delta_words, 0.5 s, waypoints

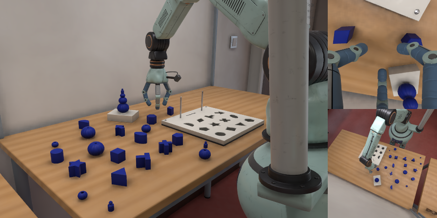R -27 300 1078, -1 100 0, -83 -1 -56, 56, tips 0 -36 147, 31 18 146, -31 18 147. Base. Camera 365, 0 29 96, 100 0 0

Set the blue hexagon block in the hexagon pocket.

R left 19 down 6 near 58 cw 3 tipright 1 open 1t500500500i500500500m500500500
